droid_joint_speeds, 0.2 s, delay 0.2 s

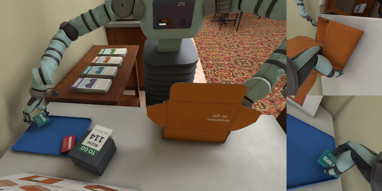R joints 22 74 -30 76 60 -56 71, 489 -600 823, 0 -2 -100, 78 -63 1, 45, tips 12 7 104, 18 64 105, 3 65 105. L joints 80 61 -111 96 5 4 32, 517 183 813, 50 -2 -87, 2 100 -1, 36, tips 13 -16 105, 18 -64 105, 4 -64 105. Torso joints 260. Base. Camera 894 -72 1324, -75 -9 -66, -7 100 -6

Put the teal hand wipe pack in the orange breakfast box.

[-0.05, 0.33, 0.12, 0.65, 0.20, -0.40, 0.43, 0.63, 0.000, 0.000, 0.000, 0.000, 0.000, 0.000, 0.000, 0.000, 0.000, 0.00, 0.00, 0.00, -0.01, 0.00, 0.00, 0.00, 0.56, 0.000, 0.000, 0.000, 0.000, 0.000, 0.000, 0.000, 0.000, 0.000, 0.000, 0.000, 0.000, 0.00]
